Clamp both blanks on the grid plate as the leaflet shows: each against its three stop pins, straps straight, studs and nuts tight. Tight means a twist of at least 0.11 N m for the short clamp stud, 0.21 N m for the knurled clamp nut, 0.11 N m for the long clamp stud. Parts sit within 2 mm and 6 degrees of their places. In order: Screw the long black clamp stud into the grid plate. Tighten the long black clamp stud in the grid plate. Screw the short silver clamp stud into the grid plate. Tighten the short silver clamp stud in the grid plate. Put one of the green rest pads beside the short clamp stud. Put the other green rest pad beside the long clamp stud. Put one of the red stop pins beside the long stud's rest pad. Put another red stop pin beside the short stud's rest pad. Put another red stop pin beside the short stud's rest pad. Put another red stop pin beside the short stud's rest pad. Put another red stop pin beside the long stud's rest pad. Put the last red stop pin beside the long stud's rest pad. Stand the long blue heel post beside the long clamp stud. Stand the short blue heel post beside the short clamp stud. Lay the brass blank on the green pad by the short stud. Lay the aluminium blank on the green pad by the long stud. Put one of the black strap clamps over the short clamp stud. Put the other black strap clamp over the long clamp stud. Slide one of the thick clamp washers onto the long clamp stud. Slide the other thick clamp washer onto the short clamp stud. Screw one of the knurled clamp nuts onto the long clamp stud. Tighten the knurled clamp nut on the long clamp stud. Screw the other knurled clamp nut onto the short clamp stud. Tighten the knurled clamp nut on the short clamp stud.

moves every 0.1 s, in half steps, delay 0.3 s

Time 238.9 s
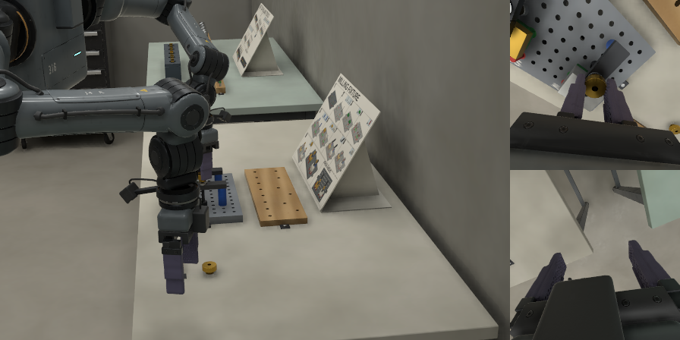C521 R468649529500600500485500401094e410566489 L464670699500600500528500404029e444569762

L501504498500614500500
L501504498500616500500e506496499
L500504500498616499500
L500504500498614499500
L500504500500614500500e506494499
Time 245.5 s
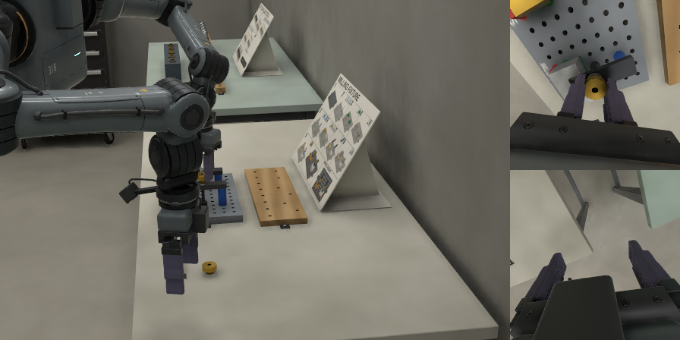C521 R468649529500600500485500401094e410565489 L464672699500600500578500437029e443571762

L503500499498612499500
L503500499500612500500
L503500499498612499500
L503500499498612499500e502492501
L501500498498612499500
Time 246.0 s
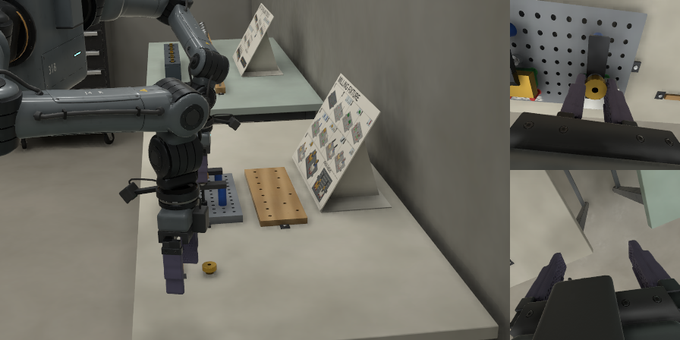C521 R468649529500600500485500401094e410565489 L464672699500600500482500402029e444570762

L501500498498612499500
L501500498498612499500
L501500498498612499500
L501500498500612500500e504492501
L501500498500614500500
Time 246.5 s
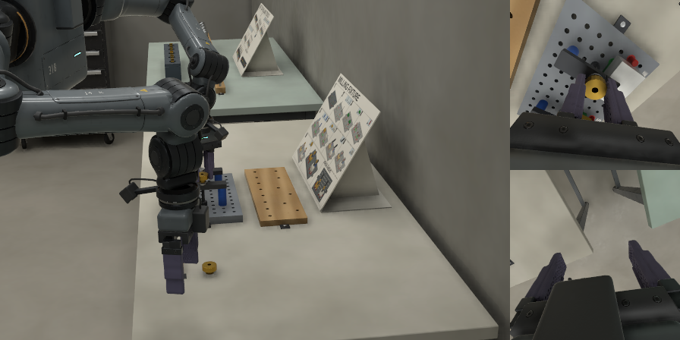C521 R468649529500600500485500401094e410566489 L464672699500600500405500469029e445569762

L501500498500612500500
L501500498498604499500
L500500500498566499500
L500500500500522500500
hold
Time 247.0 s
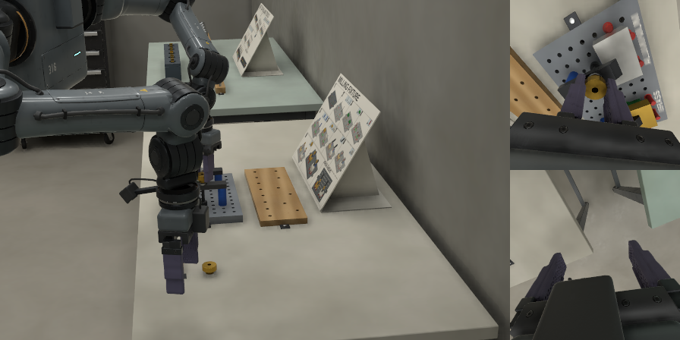C521 R468649529500600500485500401094e410565489 L464672699500600500426500567029e445568762

hold
L500500500500500500514
L500500500500500500513
hold
hold
L500500500
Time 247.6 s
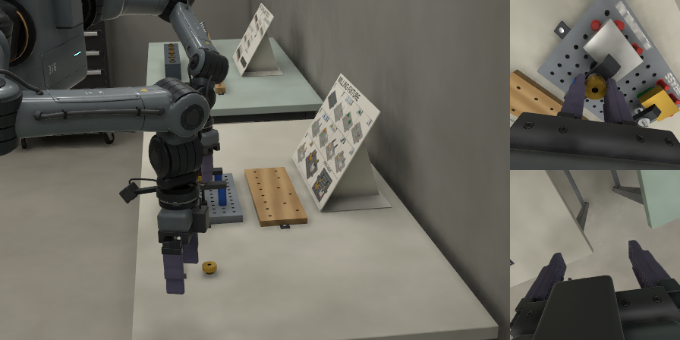C521 R468649529500600500485500401094e410565489 L464672699500600500433500574029e445568762

hold
L500500500500474500500
L500500500500428500500e502496501
L500500500500398500500
L500500500500390500500
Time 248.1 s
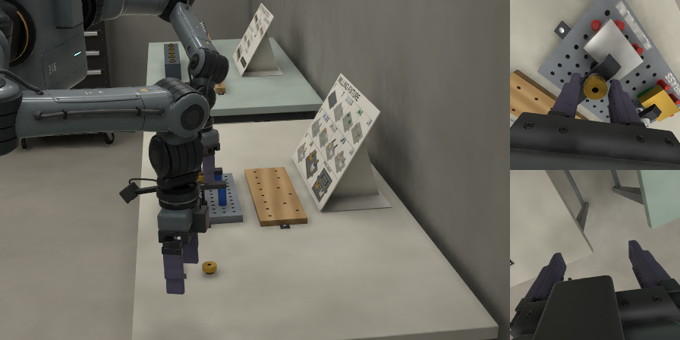C521 R468649529500600500485500401094e410565489 L464672699500600500427500569042e445568762

L500500500500388500500
L500500500500388500500
L500500500500388500500
L500500500500388500500e499500502
L500500500500388500500
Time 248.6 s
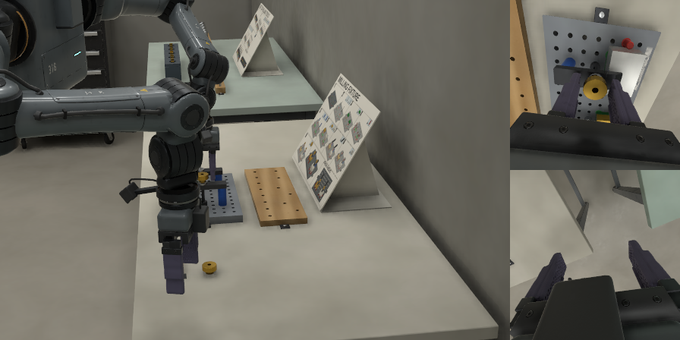C521 R468649529500600500485500401094e410565489 L464672699500600500404500473042e445569762

L501500498500388500500
L500500500500388500500
L500500500500388500500
L500500500500390500500e502496501
L500500500500390500500
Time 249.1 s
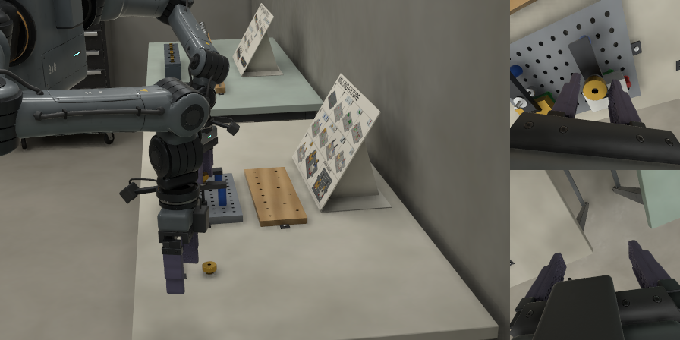C521 R468649529500600500485500401094e410565489 L465672699500600500478500402042e444570762

L500498500500388500500
L498500499500388500500
L500500500500388500500
L500500500500388500500
L500500500500388500500
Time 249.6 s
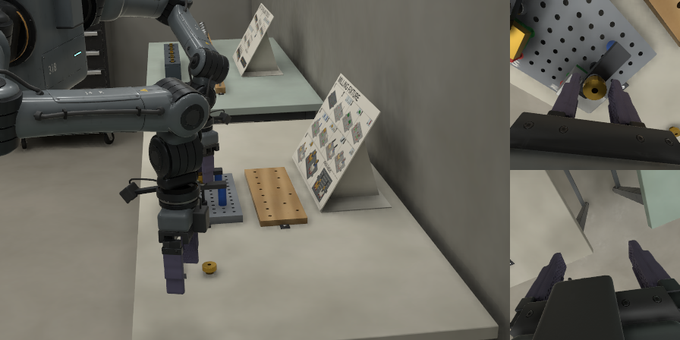C521 R468649529500600500485500401094e410565489 L464672699500600500575500434042e443570762

L500500500500388500500e503498499
L500500500499388502500
L501500498499388502500
L500502500500388500500
L500500500500388500500
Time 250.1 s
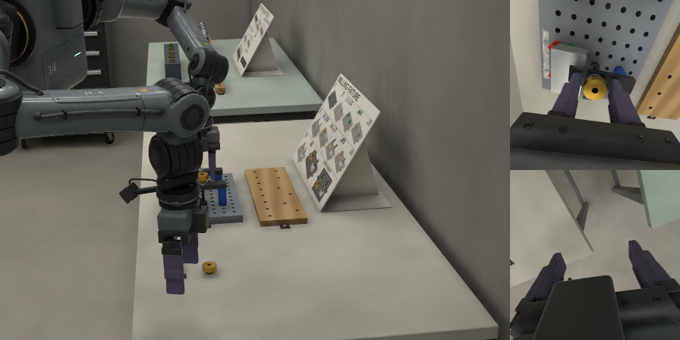C521 R468649529500600500485500401094e410566489 L465672699500600500594500535042e443571763

L499500502500388500500
L500500500500388500500e503496499
L501500498500414500460
L500500500500460500460
L499500502499490502460
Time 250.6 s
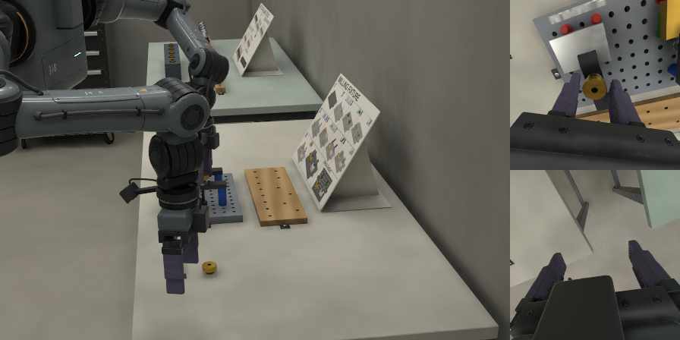C521 R468649529500600500485500401094e410565489 L464672699500600500506500600042e442572763

hold
hold
L501500498500500500467
L500500500
hold
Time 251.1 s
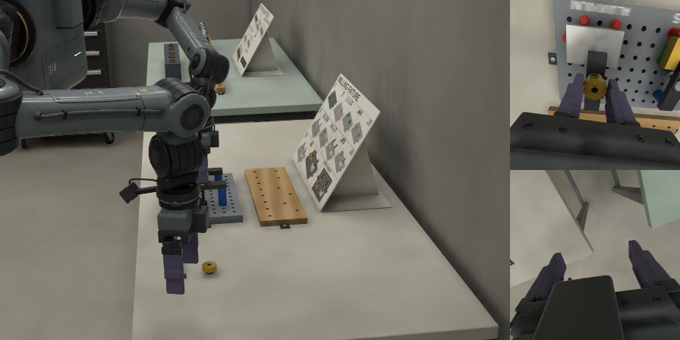C521 R468649529500600500485500401094e410565489 L464672699500600499496501600030e442572763

L500500500500526500500
L500500500501572498500
L500500500501602498500
L500500500500610500500
L500500500500612500500
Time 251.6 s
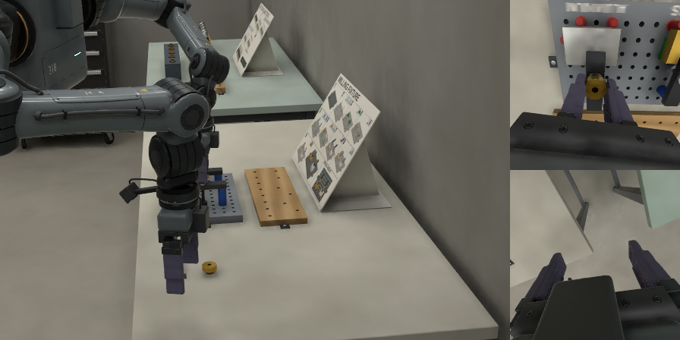C521 R468649529500600500485500401094e410565489 L464672699500600500522500598029e442572763

L500500500500612500500
L500500500500612500500e504492501
L500500500499612497500
L500500500498612499500
L502500501500612500500
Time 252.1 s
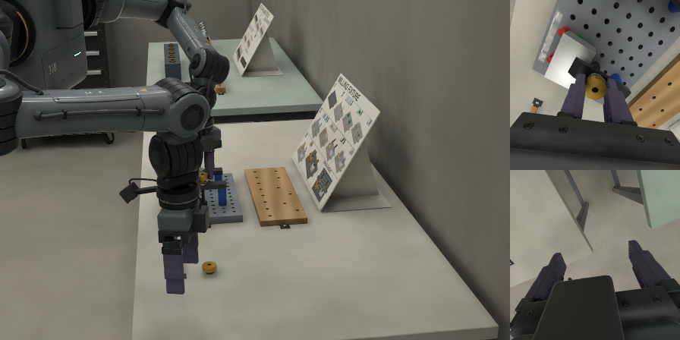C521 R468649529500600500485500401094e410565489 L464672699500600500596500528029e443571762

L502500501501612498500
L502500501498612499500e503492499
L502500501498612499500
L502500501499612497500
L502500501499612497500
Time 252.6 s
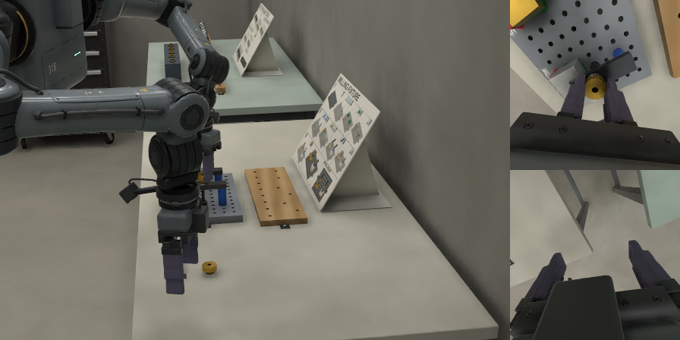C521 R468649529500600500485500401094e410565489 L464672699499600500570500429029e444570762

L503500499498612499500
L503500499498612499500
L503500499498612499500e503492499
L503500499498612499500
L501500498498612499500
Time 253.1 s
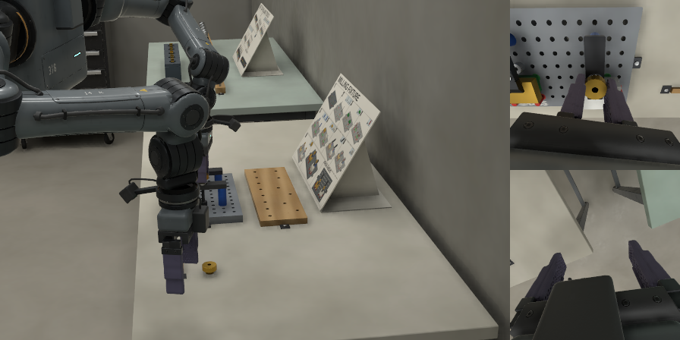C521 R468649529500600500485500401094e410566489 L464672699500600500471500404029e444570762

L501500498498612499500
L501500498498612499500
L501500498500612500500e506492499
L501500498500612500500
L501500498498614499500
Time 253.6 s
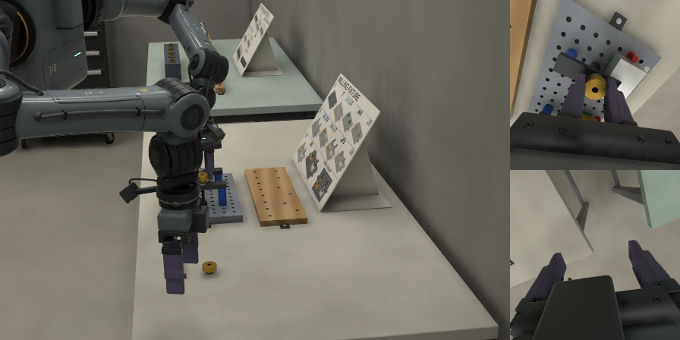C521 R468649529500600500485500401094e410566489 L464672700500600500402500480029e445569762

L501500498498612499500
L501500498500586500500
L501500498500540500500
hold
hold
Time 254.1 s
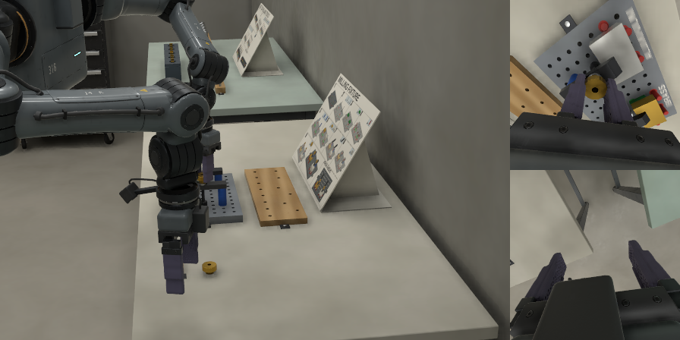C521 R468649529500600500485500401094e410565489 L464672699500600500430500571029e445568761

L500500500500500500515
L500500500500500500513
hold
hold
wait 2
L500500500500492500500
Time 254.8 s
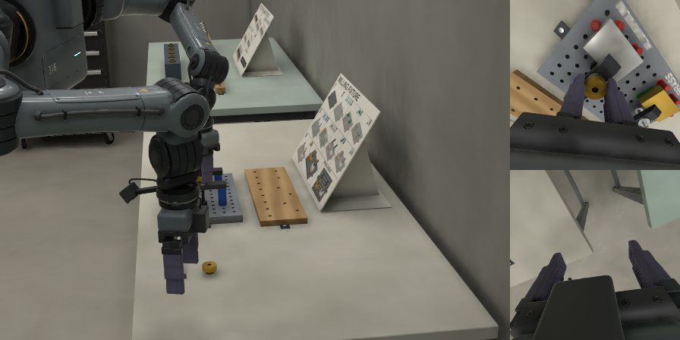C521 R468649529500600500485500401094e410565489 L465672699500600500433500574042e445568762

L500500500500452500500e503496499
L500500500500410500500
L500500500500392500500
L500500500500388500500
L500500500500388500500
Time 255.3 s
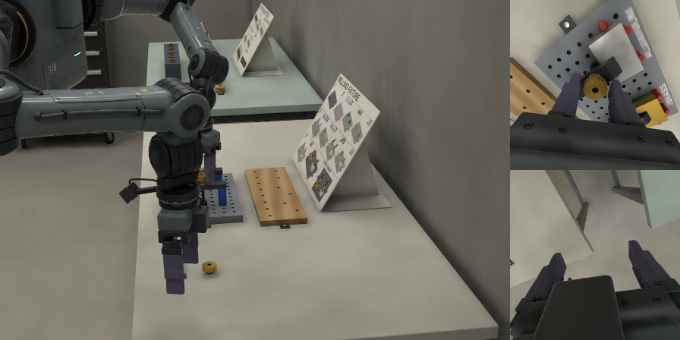C521 R468649529500600500485500401094e410565489 L465672699500600500407500536042e446568761

L500500500498388499500e496498502
L500500500498388499500
L500500500500388500500
L498500499499388502500
L501500498500388500500
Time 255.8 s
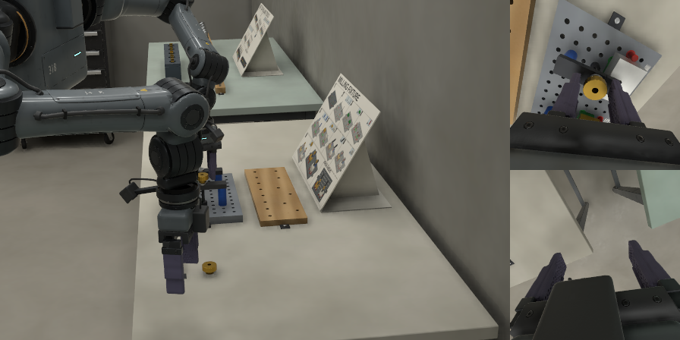C521 R468649529500600500485500401094e410565489 L465672699501600499417500444042e444569762

L500500500500388500500
L500500500500390500500e501500498
L499500502500388500500
L500500500500388500500
L498500499499388502500
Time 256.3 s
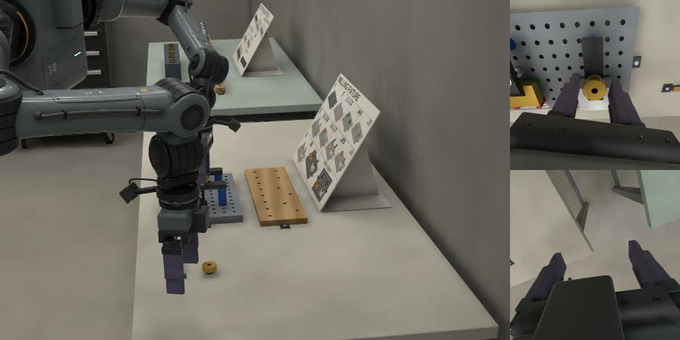C521 R468649529500600500485500401094e410565489 L464672699500600500510500400042e444570762

L501500498499388502500
L502500501500388500500e501500498
L500500500500388500500
L500500500500388500500
L500500500499390502500
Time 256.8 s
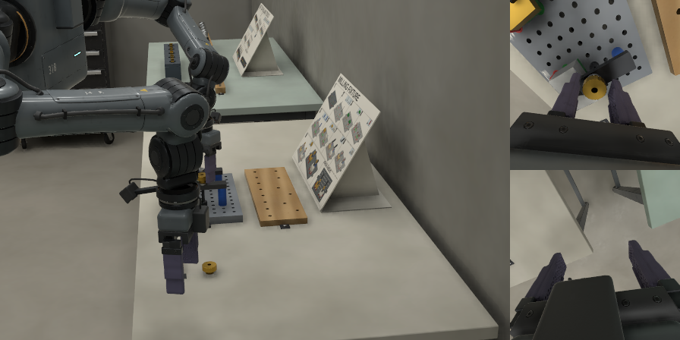C521 R468649529500600500485500401094e410565489 L465672699501600500596499472042e443571762

L500500500499390502500
L500500500502388501500e504498501
L500500500502388501500
L501500498500388500500
L499500502500388500500
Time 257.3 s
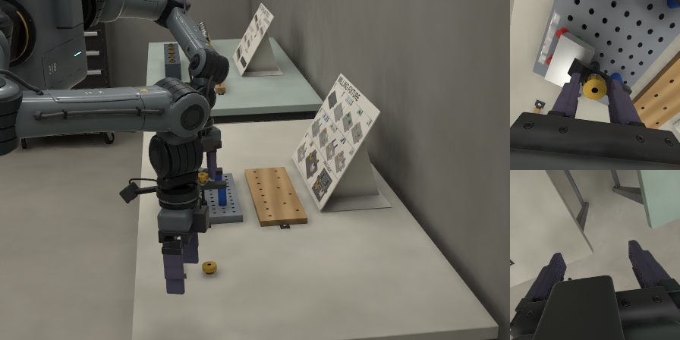C521 R468649529500600500485500401094e410565489 L464672699500600500578500563042e443572762

L500500500500396500460
L500500500500436500460
L501500498500478500460
L500500500
L500500500500500500470
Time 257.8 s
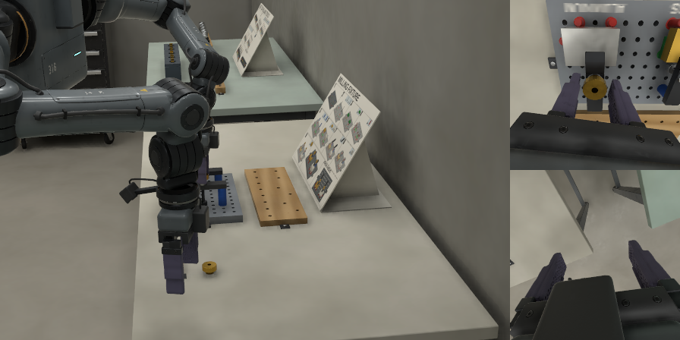C521 R468649529500600500485500401094e410565489 L464672699500600500498500600041e442573763

hold
L500500500500508500500
L500500500500548500500
L500500500500590500500e504492501
L500500500500608500500
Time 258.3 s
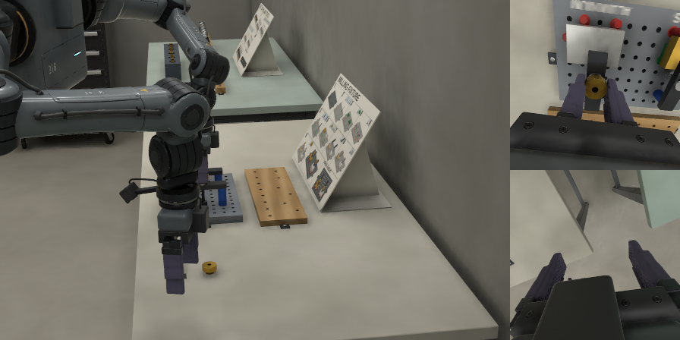C521 R468649529500600500485500401094e410565489 L465672699500600500498500600029e442573762

L500500500500612500500
L500500500500614500500
L500500500500612500500
L500500500500612500500e504492501
L500500500500612500500
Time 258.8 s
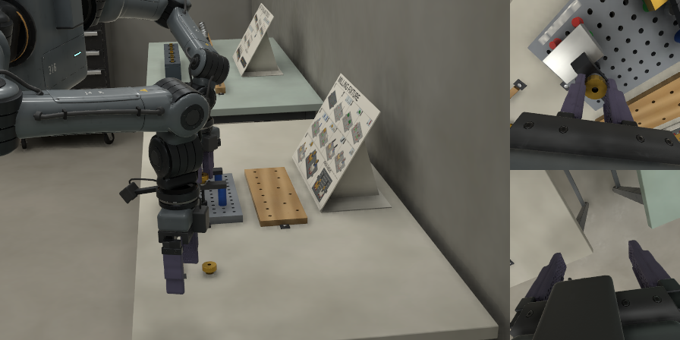C521 R468649529500600500485500401094e410565489 L464672699500600500588500548029e443572762

L502500501500612500500
L502500501498612499500
L502500501498612499500
L502500501501612498500
L502500501501612498500e506494499
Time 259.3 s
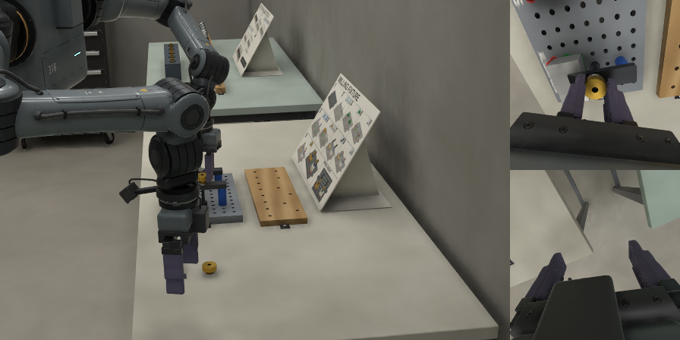C521 R468649529500600500485500401094e410565489 L464672699500600500589500455029e443571762

L502500501498612499500
L502500501498612499500
L503500499501612498500
L503500499498612499500e504492498
L503500499498612499500
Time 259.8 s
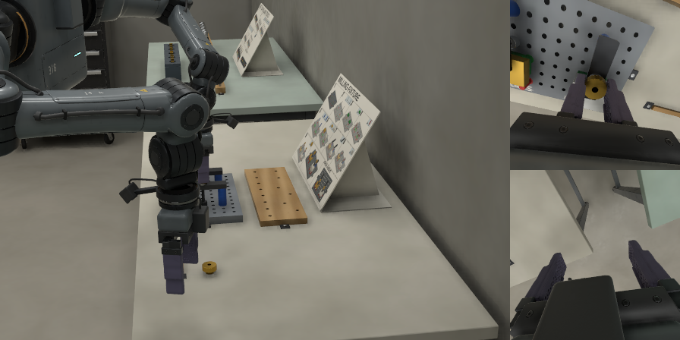C521 R468649529500600500485500401094e410566489 L464672699500600500492500400029e444570762

L503500499498612499500
L503500499498612499500
L501500498498612499500
L501500498500612500500
L501500498500612500500e507494497
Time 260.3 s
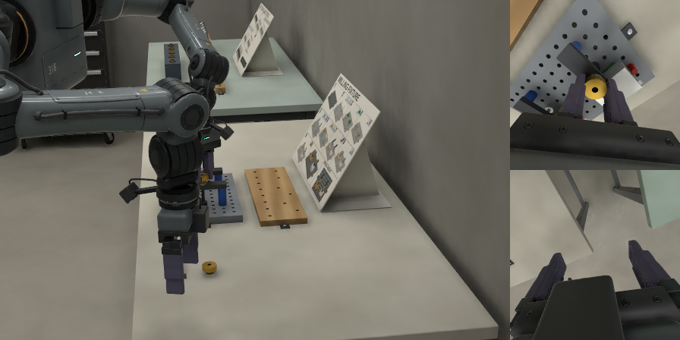C521 R468649529500600500485500401094e410565489 L464672699500600500409500460029e444569762

L501500498498612499500
L501500498498612499500
L501500498500604500500
L501500498500564500500
L500500500498522499500
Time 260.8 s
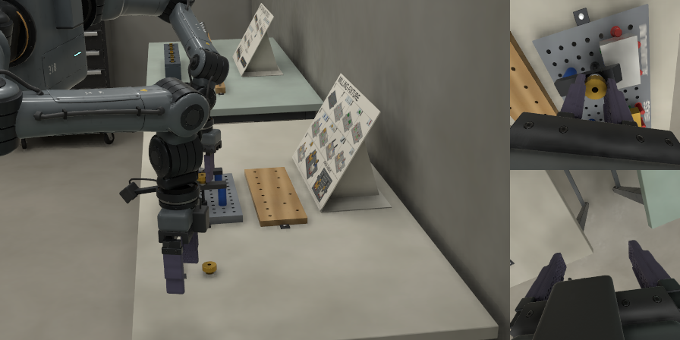C521 R468649529500600500485500401094e410565489 L464673699500600500420500561029e445568762

hold
hold
L501500498500498500515
L501500498500498500513
L500500500498500499500
hold
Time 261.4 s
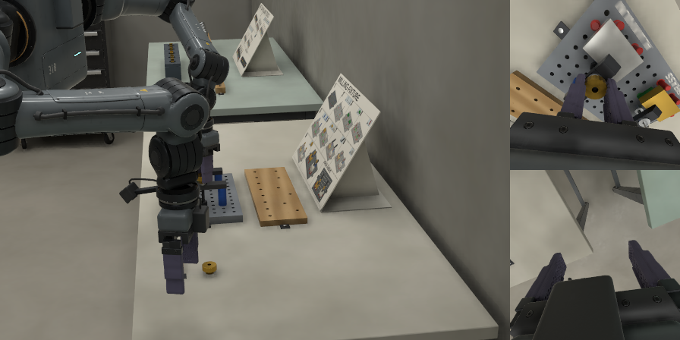C521 R468649529500600500485500401094e410565489 L464673699500600500433500574029e446568761

L499500502500492500500e504494498
L500500500500452500500
L501500498500410500500
L498500499500392500500
L500500500500390500500
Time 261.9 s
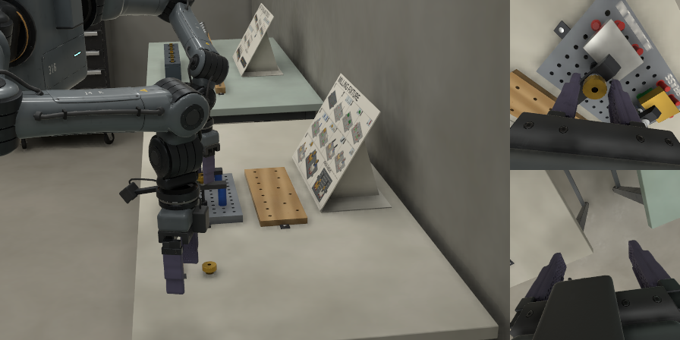C521 R468649529500600500485500401094e410566489 L465672699500600500422501563042e445567762

L500500500499388502500
L500500500500388500500e500500500
L500500500500388500500
L501500498500388500500
L500500500500388500500
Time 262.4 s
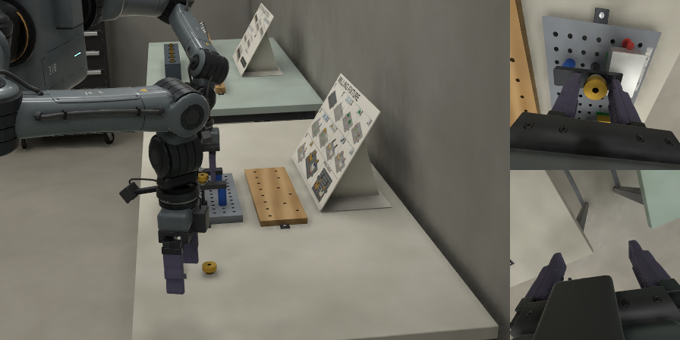C521 R468649529500600500485500401094e410565489 L464673699500600500407500463042e445569762

L500500500500388500500
L500500500500388500500e500502500
L500500500500388500500
L500500500500388500500
L499500502499388502500
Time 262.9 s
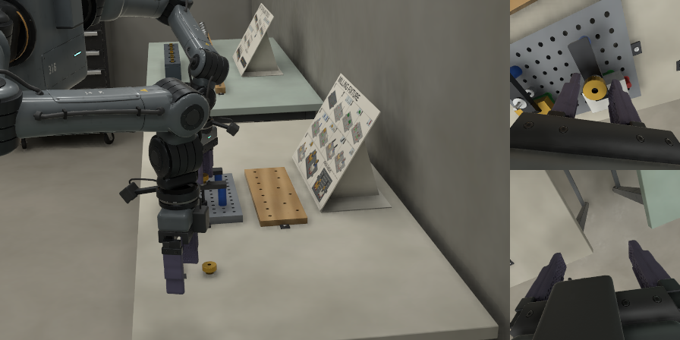C521 R468649529500600500485500401094e410565489 L464673699500600500489500401042e444570762

L500500500499388502500e500498500
L500500500500388500500
L501500498500390500500
L498500499500390500500
L500500500500388500500
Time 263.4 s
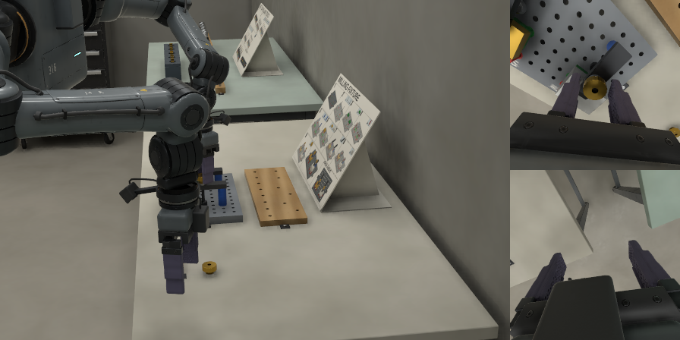C521 R468649529500600500485500401094e410565489 L465672699500600499582499443042e443570762

L500500500500388500500e501502498
L500500500499388502500
L500500500499388502500
L499500502500388500500
L500500500500388500500e501500498
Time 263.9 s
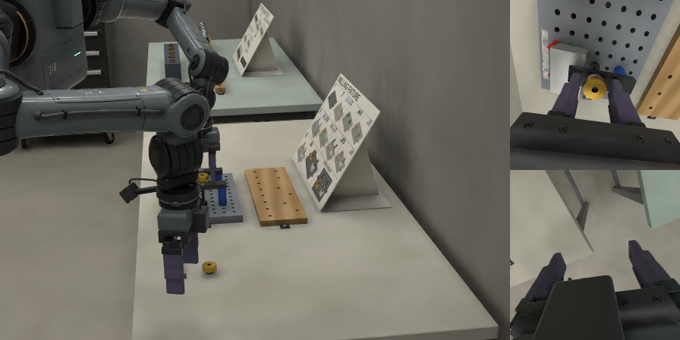C521 R468649529500600500485500401094e410566489 L465672699500600499590500544042e443572763

L500500500499388502500
L502500501500396500460
L500500500500436500460
L498500499500478500460
hold
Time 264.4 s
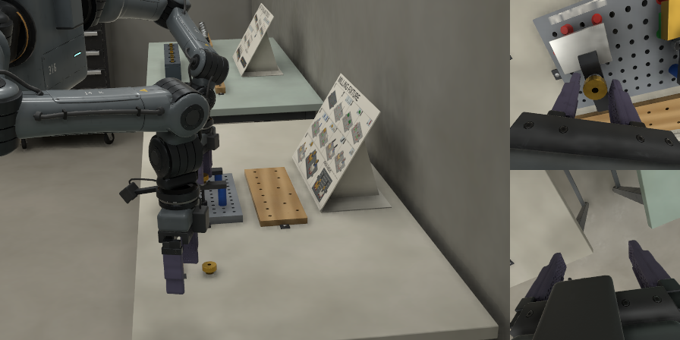C521 R468649529500600500485500401094e410566489 L465672699500600499515500599042e442572763

hold
L500500500500500500470
L500500500500508500500
L500500500500548500500
L500500500500590500500
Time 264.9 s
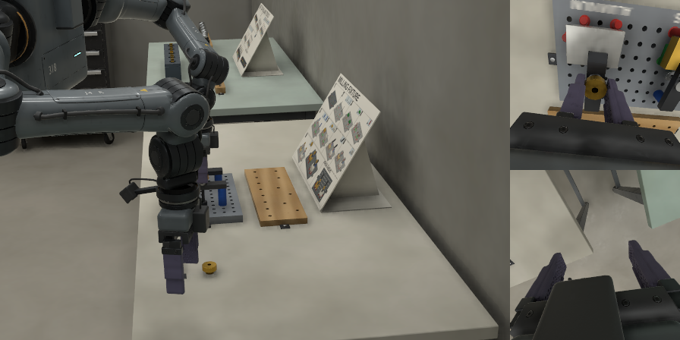C521 R468649529500600500485500401094e410565489 L464673699500600500496500600030e442573763

L500500500500608500500e505496496
L500500500500612500500
L500500500500612500500
L500500500500612500500
L500500500501612498500e505496496
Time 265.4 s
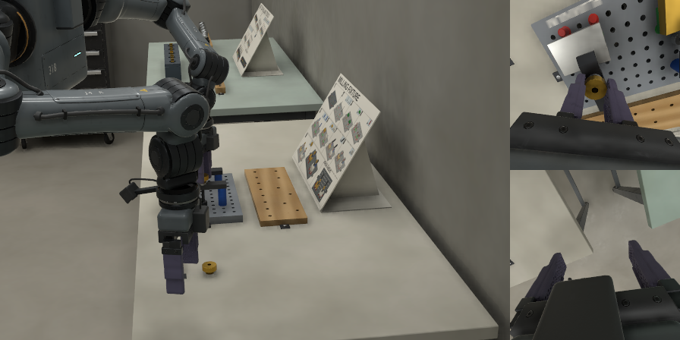C521 R468649529500600500485500401094e410566489 L464673699500600499568500573030e442572763

L500500500501612498500
L500500500500612500500
L500500500500612500500e506492499
L500500500500612500500
L500500500500612500500
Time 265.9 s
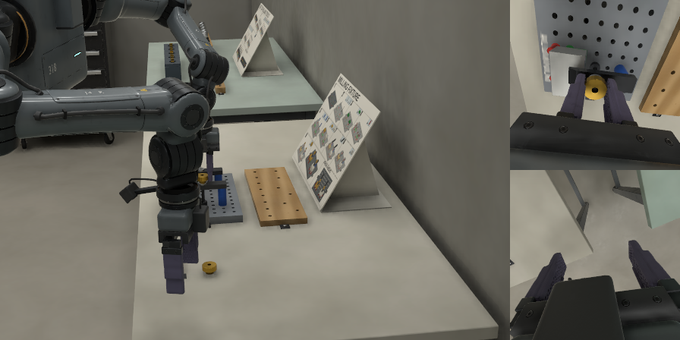C521 R468649529500600500485500401094e410565489 L464673699500600500599500486029e443571762

L500500500500612500500
L500500500500614500500
L500500500498614499500
L500500500498612499500e503490499
L501500498500612500500
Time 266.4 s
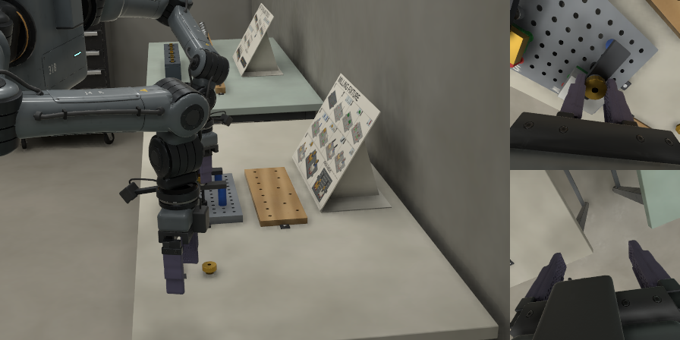C521 R468649529500600500485500401094e410565489 L464673699500600500535500406029e444570762

L501500498500614500500
L500500500498614499500
L500500500498614499500
L500500500500614500500
L500500500500614500500e505494496
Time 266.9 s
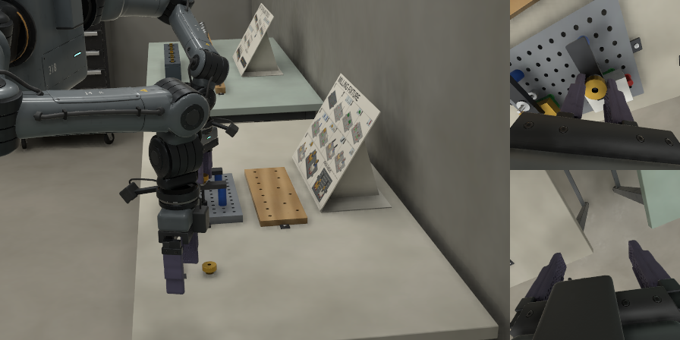C521 R468649529500600500485500401094e410566489 L464673699500600500434500425029e444569762

L503500499500616500500
L502500501500616500500
L502500501500614500500
L502500501500606500500
L503500499500568500500
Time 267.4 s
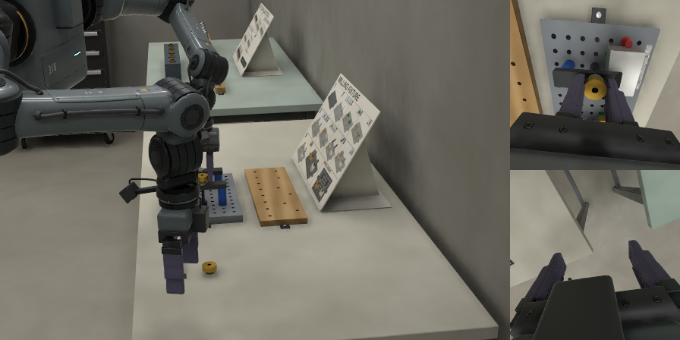C521 R468649529500600500485500401094e410565489 L464673699500600500405500532030e445568762

hold
hold
hold
L501500498501504498515
L501500498501504498513
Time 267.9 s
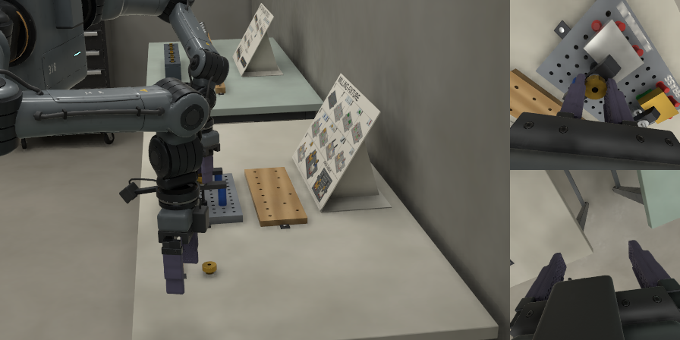C521 R468649529500600500485500401094e410565489 L464673699500600500432500573029e445568762

L501500498500504500500
hold
hold
hold
L500484500e501488503
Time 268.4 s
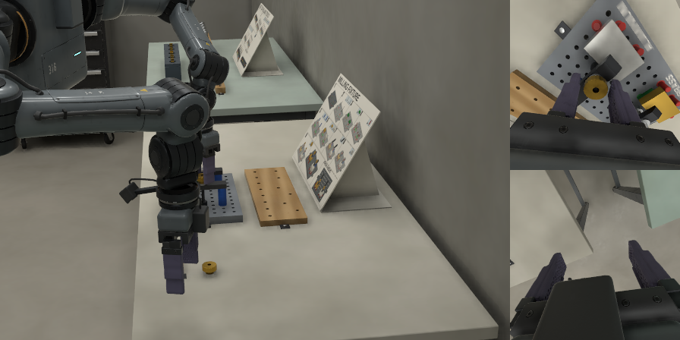C521 R468649529500600500485500401094e410565489 L465673699500600500433500574044e445568761

L499456497500498500500e497476508
L503452478500478500508
L506476439500446500500
L509504410500422500500
L510522401500414500500
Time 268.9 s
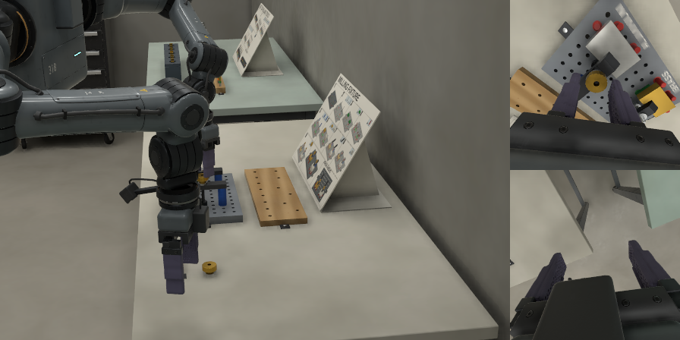C521 R468649529500600500485500401094e410565489 L465665696500600500424501565042e446565761

L509530403499414502500
L509530403499412502500e567538405
L509530403500412500500e558536404
L509530403500412500500e553524401
L510528404500412500500e544522400
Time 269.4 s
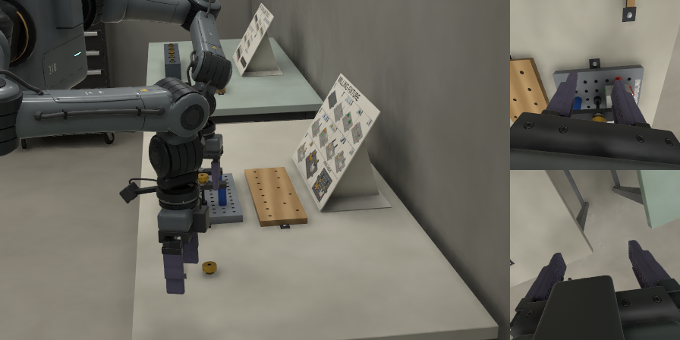C521 R468649529500600500485500401094e410565489 L468672669500600500401500489050e467574739

L512526405500414500500e531530405
L509526403500412500500e527522401
L508526405500412500500e519522402
L510526404499414497500e505532408
L509528403498412499500e499530406
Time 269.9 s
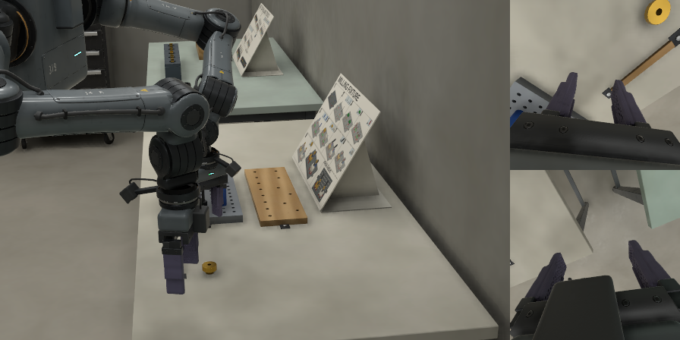C521 R468649529500600500485500401094e410566489 L470679644499600500435500424050e478582711

L507524413500422500500e499516413
L508516433500440500500e496514433
L506514458500462500500e493514460
L501514484500482500500
L501510498
